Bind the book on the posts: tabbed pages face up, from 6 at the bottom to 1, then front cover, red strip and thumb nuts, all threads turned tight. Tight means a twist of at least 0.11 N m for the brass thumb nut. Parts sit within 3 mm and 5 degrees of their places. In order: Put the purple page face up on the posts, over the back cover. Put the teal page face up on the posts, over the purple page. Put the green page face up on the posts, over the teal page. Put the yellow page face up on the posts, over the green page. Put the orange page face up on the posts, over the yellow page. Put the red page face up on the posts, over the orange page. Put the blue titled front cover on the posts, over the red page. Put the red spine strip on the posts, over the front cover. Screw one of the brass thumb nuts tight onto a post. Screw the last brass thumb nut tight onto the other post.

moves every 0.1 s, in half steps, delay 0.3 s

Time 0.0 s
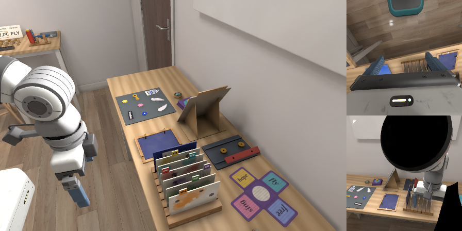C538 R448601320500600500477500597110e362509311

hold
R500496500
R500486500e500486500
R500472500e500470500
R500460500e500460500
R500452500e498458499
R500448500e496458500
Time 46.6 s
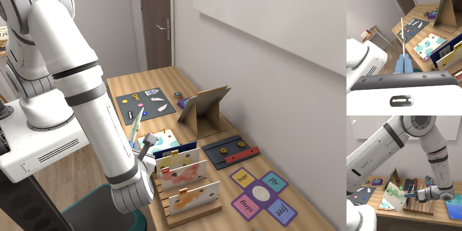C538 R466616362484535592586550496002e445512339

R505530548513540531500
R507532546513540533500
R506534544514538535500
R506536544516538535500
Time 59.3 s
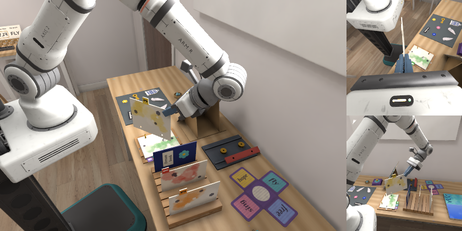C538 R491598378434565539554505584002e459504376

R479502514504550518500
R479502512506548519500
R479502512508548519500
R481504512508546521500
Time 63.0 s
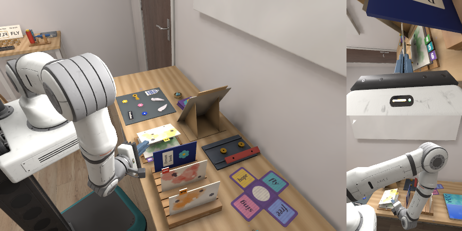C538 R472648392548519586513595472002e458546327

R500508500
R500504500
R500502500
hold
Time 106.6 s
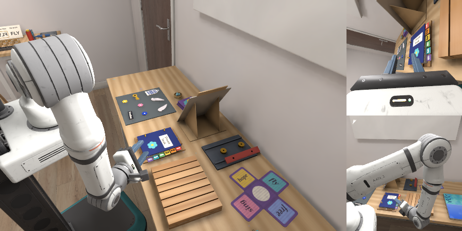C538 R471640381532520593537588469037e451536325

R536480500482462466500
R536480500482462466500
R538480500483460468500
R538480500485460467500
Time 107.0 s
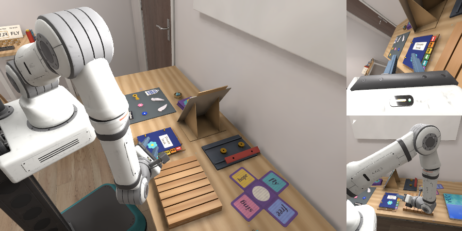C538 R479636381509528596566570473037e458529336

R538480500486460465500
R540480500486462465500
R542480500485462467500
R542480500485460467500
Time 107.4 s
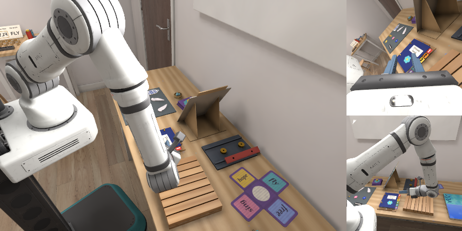C538 R487631381489540591587547489037e462523347

R544480500486458465500
R546480499489458467500
R548478499489460467500
R548478499489460467500
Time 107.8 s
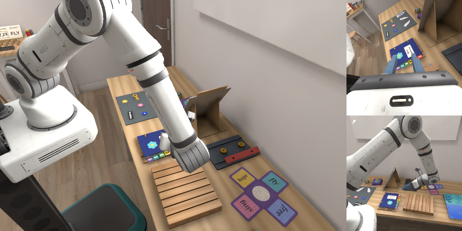C538 R496627381475554580596524514037e464518356

R548478499489458467500
R552480499489458469500
R554480499489458469500
R554478499489456469500
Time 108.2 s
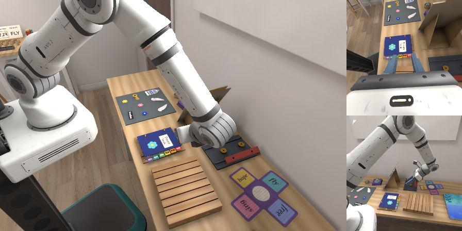C538 R507622381468568565591502542037e465515365

R554476501489456469500
R557476502489456469500
R557476502489456471500
R559474504489456471500
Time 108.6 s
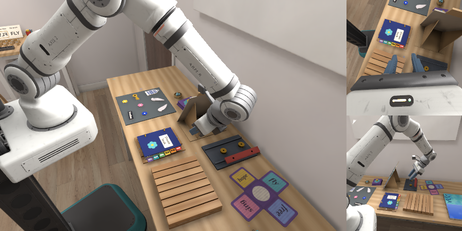C538 R519617381467581548570488570037e467514372

R559472504489454473500
R559472506489454473500
R559470508489454475500
R559468508487454475500
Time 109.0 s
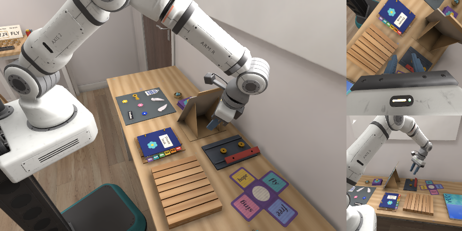C538 R531612382473591530539482590037e467513379

R561468510487452475500
R562468512487452475500
R559468510488454477500
R555470510488458479500
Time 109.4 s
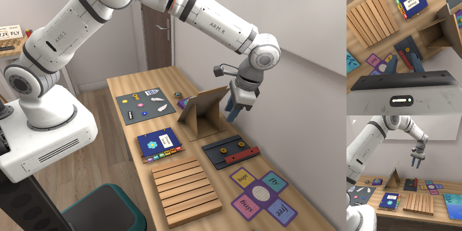C538 R544605384483598514502486599037e468513385

R543478508492468483500
R527486505495480490500
R512494501497492494500
hold
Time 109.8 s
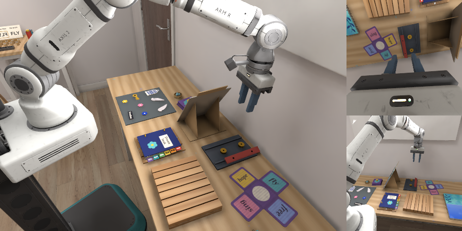C538 R557598386497600501468498595037e469513390

R498498500500500500500
hold
R500500500
hold
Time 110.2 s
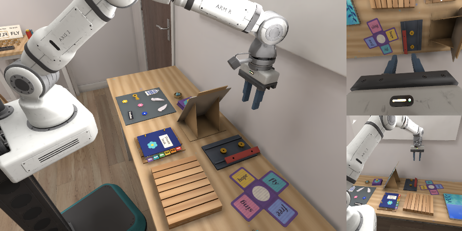C538 R559597387500600500462500593037e469513391

R500506500
R500514500e500514500
R500526500e498528500
R498536500e498538500
R500542500e500542500
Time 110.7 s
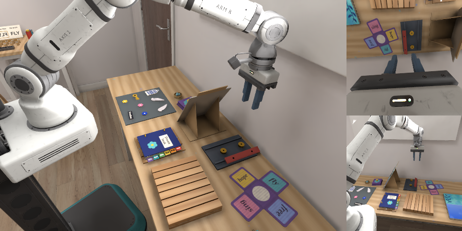C538 R559597387500600500462500593037e470513391

R500550498e502544500
R500550498e502542500
R500542500e500540500
R500536500e498538500
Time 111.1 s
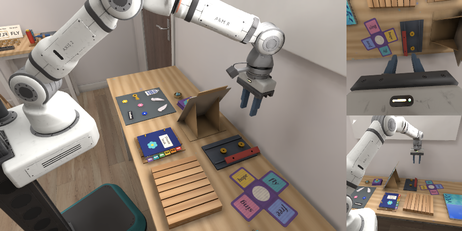C538 R559605387500600500462500593037e470521391

R500538500e500538500
R500538500e500538500
R500538500e498538500
R498538500e498540500
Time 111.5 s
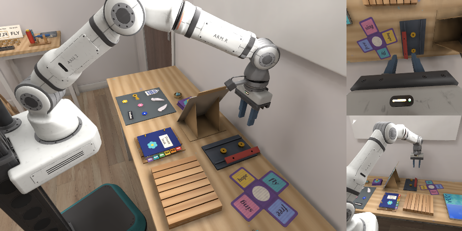C538 R559615387500600500462500593037e470530391

R498542500e500542500
R500540500e500542500
R500540500e500540500
R500540500e500540500
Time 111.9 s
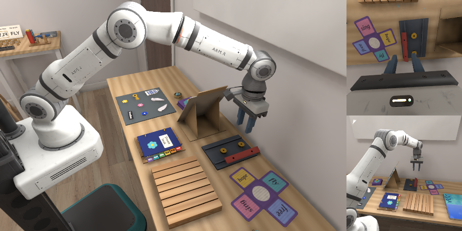C538 R559624387500600500462500593037e470538391

R500540500e500540500
R500538500e500540500
R500538500e500540500
R500538500e500540500
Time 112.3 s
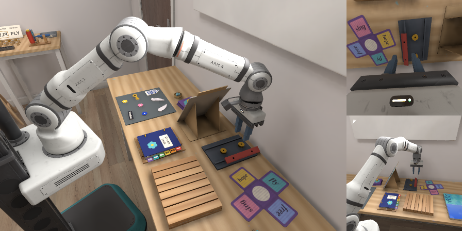C538 R559633387500600500462500593037e470547391

R500538500e500540500
R500538500e500540500
R500534500e498538500
R500526500e496536500
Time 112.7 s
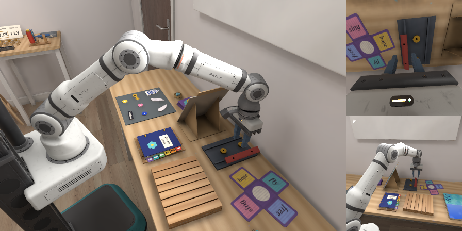C538 R559641387500600500462500593037e470556391

R500516500e498524500
hold
hold
hold
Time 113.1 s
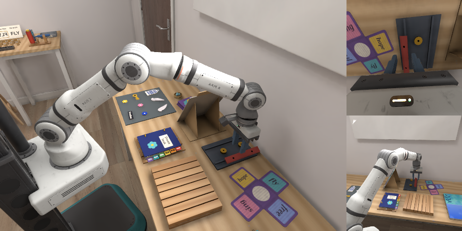C538 R559649387500600500462500593037e469565391

hold
hold
R502508500500500500495
R506516501
R513530505
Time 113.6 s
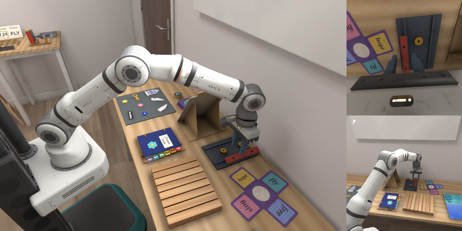C538 R559649387500600500462500593037e469566391

R517542508
R515546509500502500500
R513540507
R506530503
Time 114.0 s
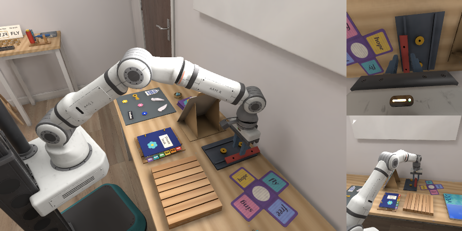C538 R560653387500600500462500593032e471568391

R502522500
R500516500
R500510500
hold
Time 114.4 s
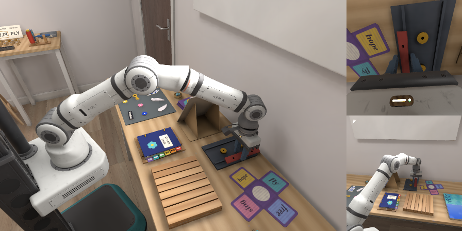C538 R563662388500600500463500593032e475574392

hold
hold
R498500500500500500497
hold
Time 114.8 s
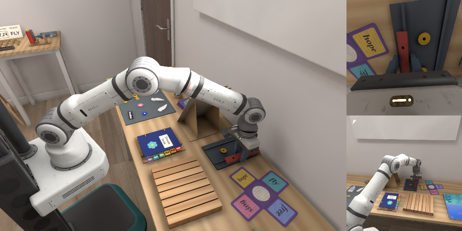C538 R563664388500600500463500593032e475574392

hold
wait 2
R500500500500500500497
R500500500500500500497
hold
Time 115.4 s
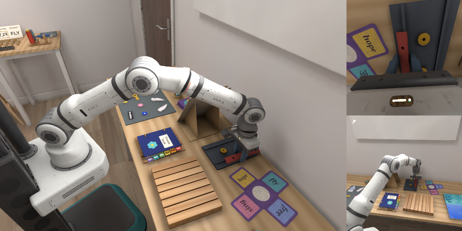C538 R563664388500600500463500593032e475574392

R500500500500500500497
hold
R500500500500500500497
hold
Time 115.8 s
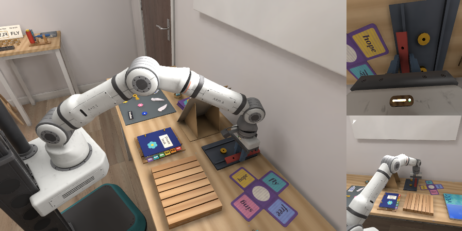C538 R563664389500600500463500593026e475574392

R500500500500500500497
R500500500500500500497
R500500500500500500497
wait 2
R500494500
R500486500500500500497
R500474498500498500500
R498468498500494500500
R490472499500480500500
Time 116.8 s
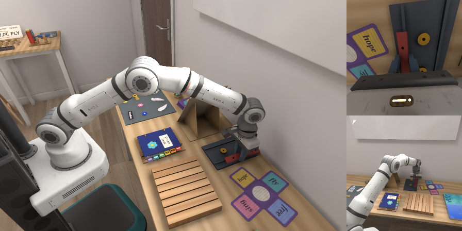C538 R563663389500600500463500593023e475574392

R480480500500462500500
R472490499500448500500
R468498497500440500500
R466500497500438500500
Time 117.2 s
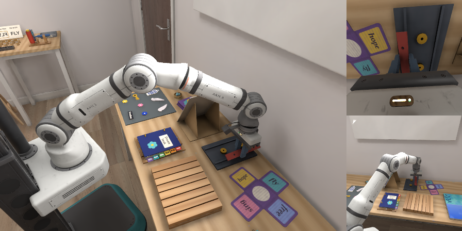C538 R562658388500600500457500590023e473571392

R466500499500436502500
R466500499500436502500
R466500499500436500500
R464500498500436500500
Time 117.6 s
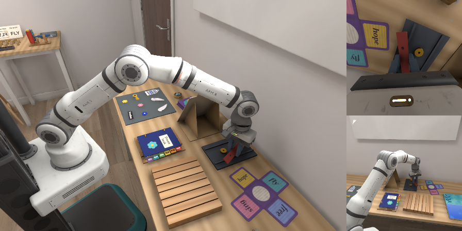C538 R556657388500600500423501564023e468564392

R466500497500436500500
R468500497500436502500
R468500499500438502500
R470502499500444500500
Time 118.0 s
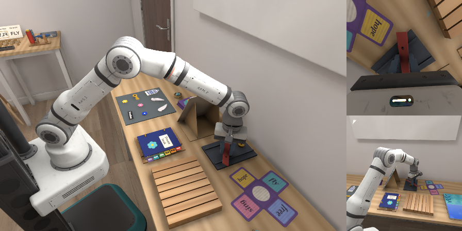C538 R548657388500600500402500521023e464559392

R476504498500454500500
R486510497500474500500
R494516499500490500500
R498516500
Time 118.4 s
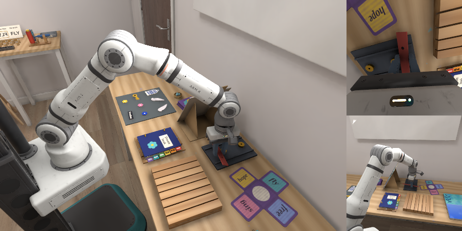C538 R541657388500600500403500475023e459554392

R500516500
R500512500
R500508500500500500511
hold
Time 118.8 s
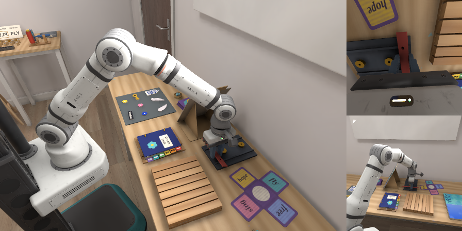C538 R539660387500600500407500463023e459554391

hold
hold
hold
hold
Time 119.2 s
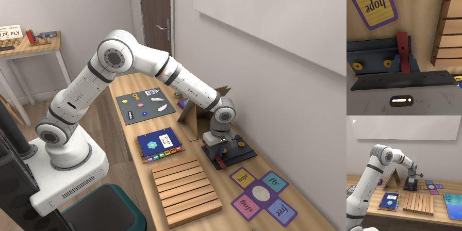C538 R539662387500600500407500463024e460555391

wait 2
R496500504
R495500513502498500500
R492500521
R489500525
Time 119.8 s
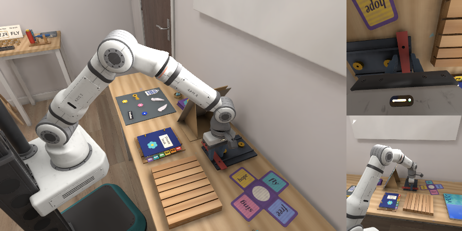C538 R539662387500600500407500463034e460555391

R488500523
R493500515
R499498506
hold
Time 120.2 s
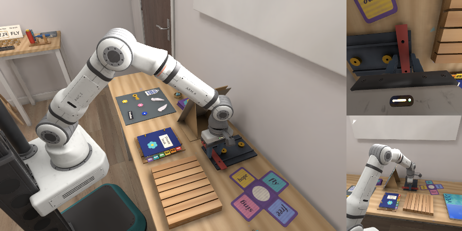C538 R537662391500600500407500462034e459553393

hold
R500500500500498500466
hold
hold
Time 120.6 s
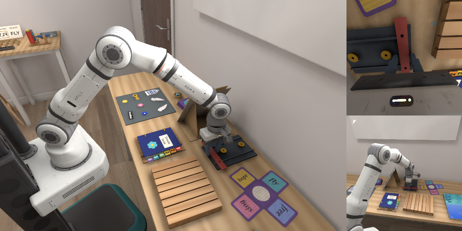C538 R537662393500600500407500462034e458553394

hold
hold
hold
hold
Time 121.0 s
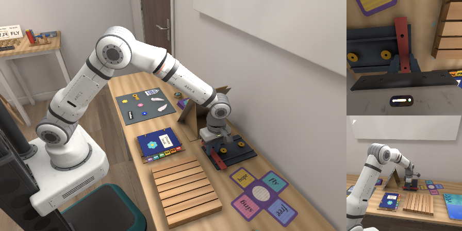C538 R537662393500600500408500461025e458553394

hold
R500490500
R500476500
R500456500
R500442500
R500432500
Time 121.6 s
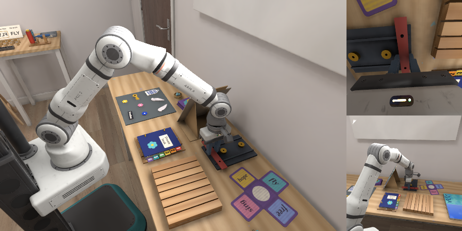C538 R537661393500600500408500461024e458553394

R498428498500502502500
R490430499500504502500
R476432500500506500500
R452434503500512500500
